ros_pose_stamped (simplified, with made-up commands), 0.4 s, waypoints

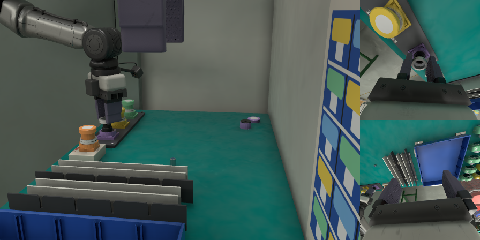R 385 -229 280, 0 0 -100, 0 -100 0, 94. L 161 215 61, 0 0 -100, 75 -66 0, 34. Base. Camera 467 -595 302, -15 95 -29, 99 16 -1
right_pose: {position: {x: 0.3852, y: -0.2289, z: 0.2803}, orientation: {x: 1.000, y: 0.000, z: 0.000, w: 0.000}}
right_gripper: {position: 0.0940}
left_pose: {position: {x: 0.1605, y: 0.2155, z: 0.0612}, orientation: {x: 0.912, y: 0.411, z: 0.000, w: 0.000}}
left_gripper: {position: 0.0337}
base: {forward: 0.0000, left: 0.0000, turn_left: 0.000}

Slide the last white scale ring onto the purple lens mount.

right_pose: {position: {x: 0.3851, y: -0.2287, z: 0.2803}, orientation: {x: 1.000, y: 0.000, z: 0.000, w: 0.000}}
left_pose: {position: {x: 0.1609, y: 0.2157, z: 0.0541}, orientation: {x: 0.911, y: 0.411, z: 0.001, w: 0.000}}
left_gripper: {position: 0.0251}
base: {forward: -0.0001, left: 0.0000, turn_left: 0.000}
